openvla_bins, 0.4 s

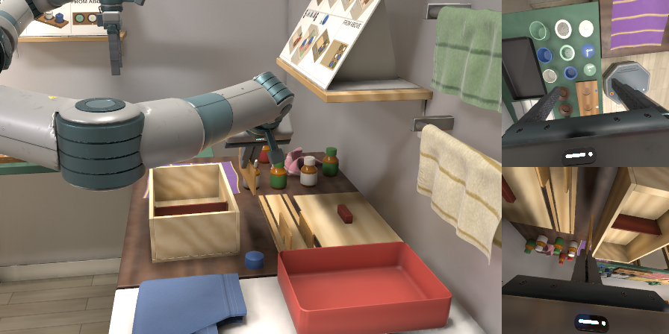R -9 -12 1103, -15 41 90, -98 7 -20, 3. L -409 -305 1545, 0 94 35, 19 34 -92, 128. Base. Camera 532, 0 -94 -35

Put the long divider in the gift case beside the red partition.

98 132 108 128 85 110 0 128 128 128 128 128 128 255 128 128 128
